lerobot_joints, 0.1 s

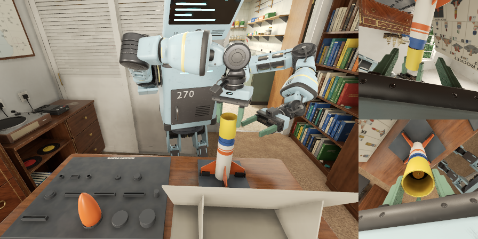R joints 127 10 -104 78 -60 85 111, 471 -3 266, -5 5 -100, -73 -68 0, 55. L joints -51 131 35 112 47 37 -142, 449 115 207, 18 -97 -17, 98 18 0, 76. Torso joints 500. Base. Camera 910 -275 521, -87 20 -45, 23 97 -2
{"right_j1.pos": 127.4, "right_j2.pos": 9.6, "right_j3.pos": -104.3, "right_j4.pos": 77.9, "right_j5.pos": -59.6, "right_j6.pos": 85.2, "right_j7.pos": 111.0, "right_grip.pos": 50, "left_j1.pos": -51.0, "left_j2.pos": 130.6, "left_j3.pos": 35.1, "left_j4.pos": 111.9, "left_j5.pos": 46.6, "left_j6.pos": 36.8, "left_j7.pos": -142.4, "left_grip.pos": 69, "t1.pos": 499.9, "forward.pos": 0.0, "left.pos": 0.0, "turn_left.pos": 0.0}

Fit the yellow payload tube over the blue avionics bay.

{"right_j1.pos": 127.5, "right_j2.pos": 9.6, "right_j3.pos": -104.6, "right_j4.pos": 78.6, "right_j5.pos": -60.2, "right_j6.pos": 84.6, "right_j7.pos": 111.5, "right_grip.pos": 43, "left_j1.pos": -51.0, "left_j2.pos": 130.6, "left_j3.pos": 35.1, "left_j4.pos": 111.9, "left_j5.pos": 46.5, "left_j6.pos": 36.8, "left_j7.pos": -142.4, "left_grip.pos": 69, "t1.pos": 499.9, "forward.pos": 0.1, "left.pos": 0.0, "turn_left.pos": 0.0}
